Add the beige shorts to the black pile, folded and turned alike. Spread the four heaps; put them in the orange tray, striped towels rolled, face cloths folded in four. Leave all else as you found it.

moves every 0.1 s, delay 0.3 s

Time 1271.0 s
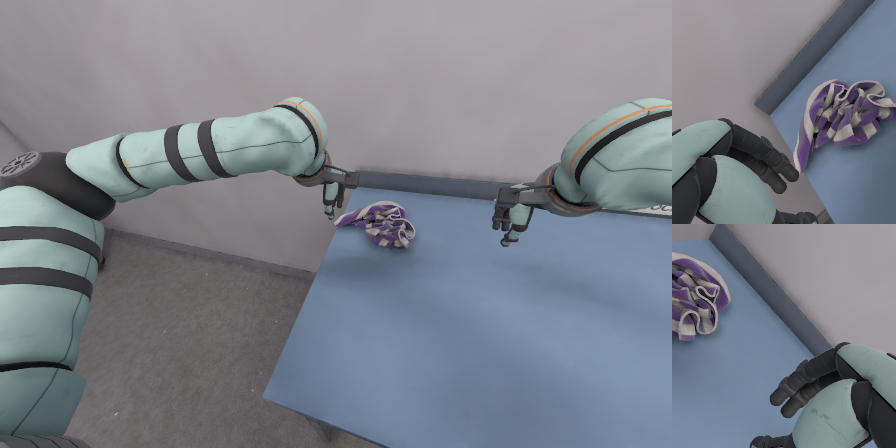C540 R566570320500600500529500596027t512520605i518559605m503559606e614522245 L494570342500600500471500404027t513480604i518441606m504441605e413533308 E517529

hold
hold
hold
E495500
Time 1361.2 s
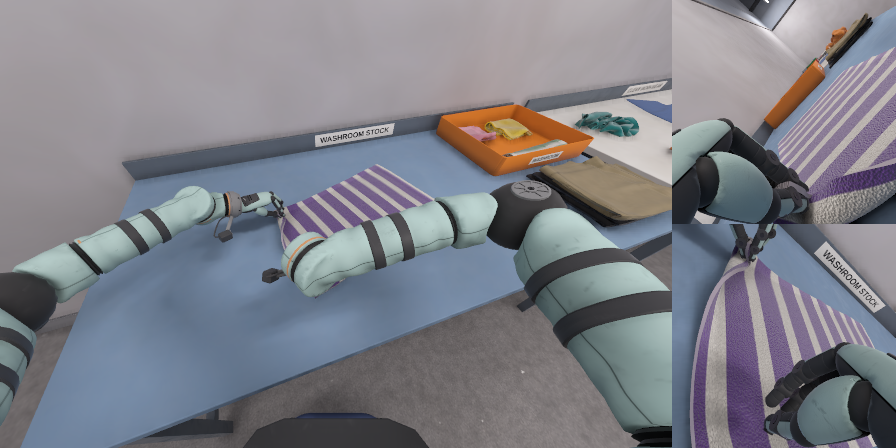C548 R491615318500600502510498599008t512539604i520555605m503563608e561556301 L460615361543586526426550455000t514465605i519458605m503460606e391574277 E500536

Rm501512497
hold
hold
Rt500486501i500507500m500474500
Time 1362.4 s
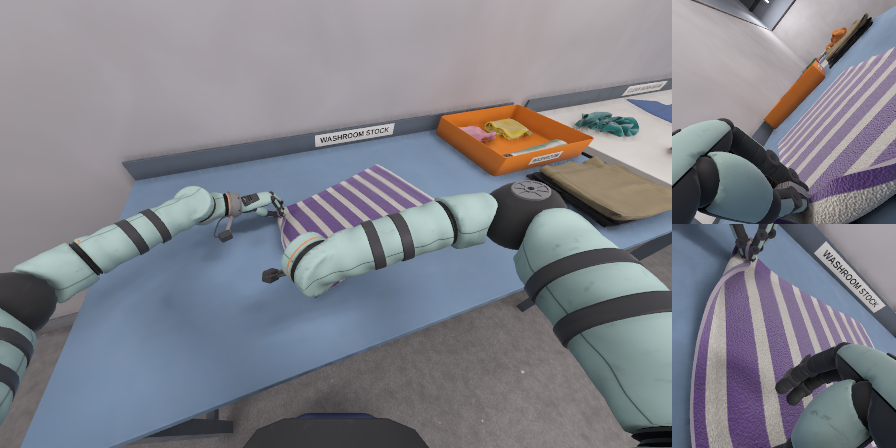C548 R491615318500600502510498599054t512507605i518573605m504574605e561556301 L460615361543586526426550455000t514465605i519458605m503460606e391574277 E500536

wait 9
R499502497 L503499495
R497505495 L506499491
R496506494 L507499490
R497506494 L507500491
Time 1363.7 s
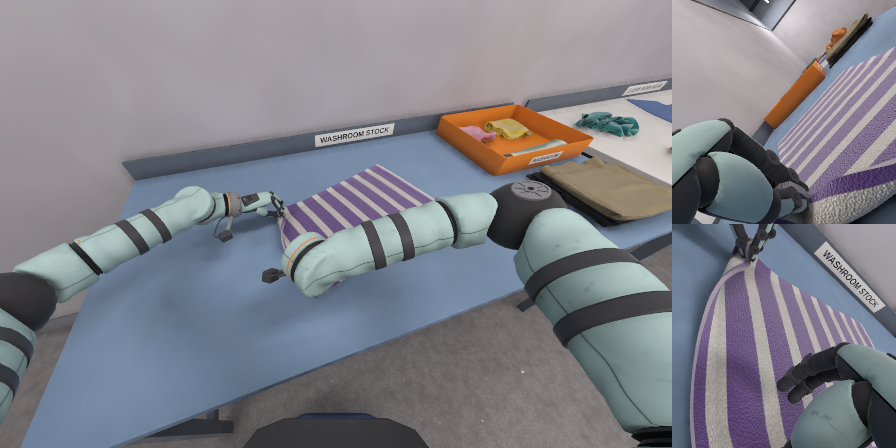C548 R490615318500600502510498599059t512504605i518575605m504575605e561556301 L460615361543586526426550455000t514465605i519458605m503460606e391574277 E500536

R499506496 L505500492
R500505498 L504500494
R501504499 L504500495
R501503499 L505499495
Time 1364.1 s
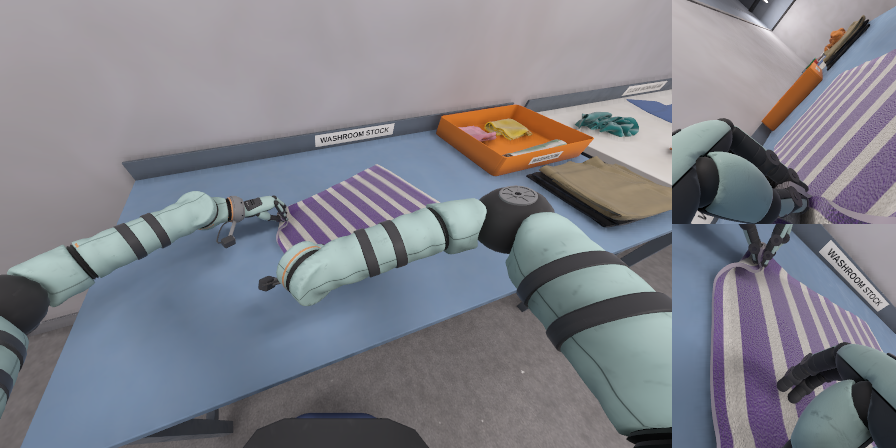C548 R489618316500600502510498599059t512504605i518575605m504575605e559558301 L463615357543586527426550455000t514465605i519458605m503460606e389574276 E500536

R501503499 L504499495
R501503499 L503499496
R501502498 L502499497
hold
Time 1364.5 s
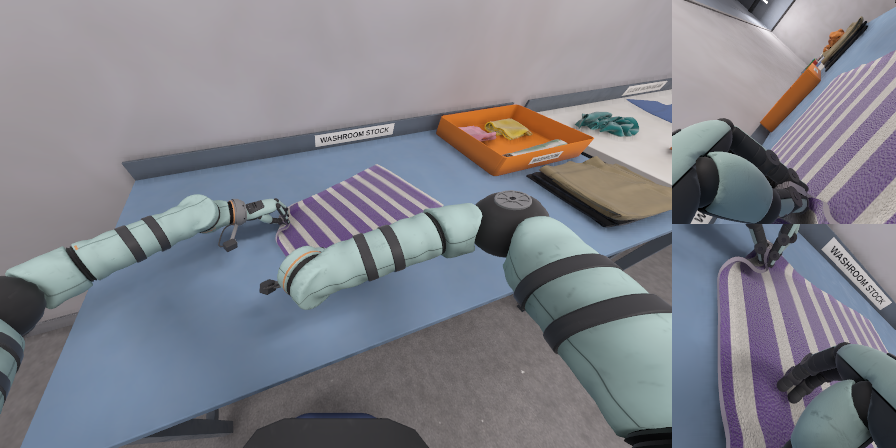C548 R489621316500600502510498599059t512504605i518575605m504575605e558559301 L464616355543586527426550455000t514465605i519458605m503460606e389573275 E500536

R501501499
Ri499499500
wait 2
L502498499
L502498500
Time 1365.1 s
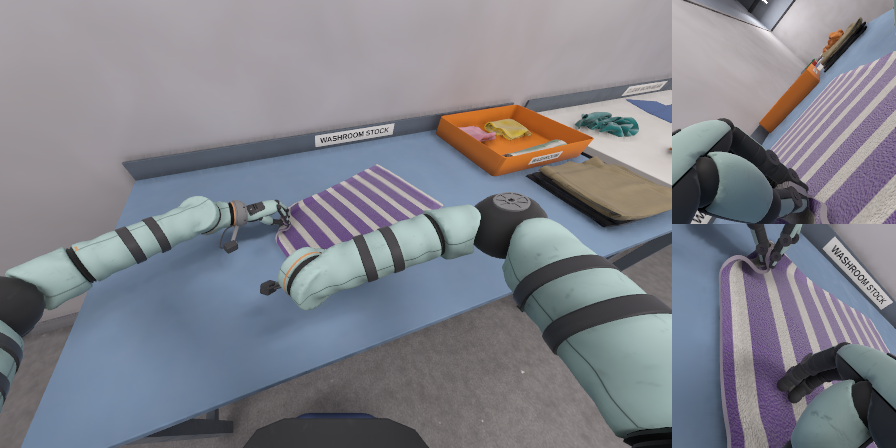C548 R489621316500600502510498599058t512504605i518575605m504575605e558560301 L464616355543586526426550455000t514465605i519458605m503460606e388574275 E500536

Rt501499500i500499501
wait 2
Rm499499501
R501501498t500505500i500498500m500495501 L502498498
R501501497m500495500 L503498497
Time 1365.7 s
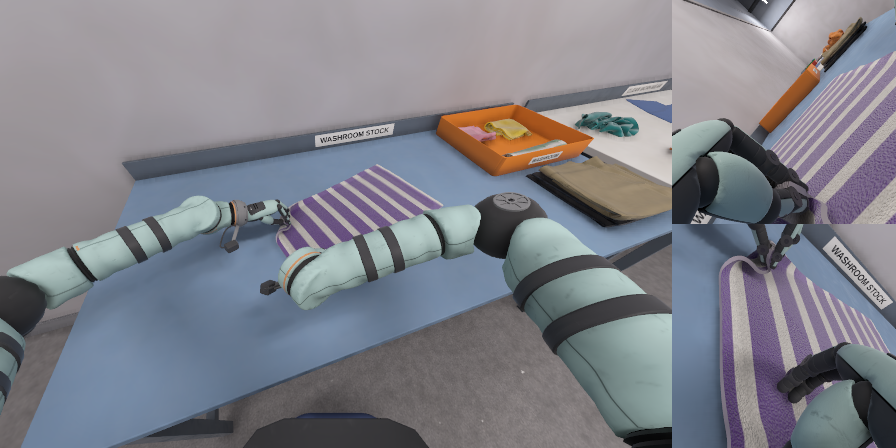C548 R489621316500600502510498599058t512504605i517574606m504575605e558560301 L465616355543586526426550455000t514465605i519458605m503460606e389574276 E500536

R501501496 L503498496
R501501495t500505500i500498499m500495499 L502498496
R501501495t500505500i500498500m500495500 L502498497
R500501496t500505500i500497500m500495500 L503498497
R500501496t500505500i500495500m500495500 L503498496
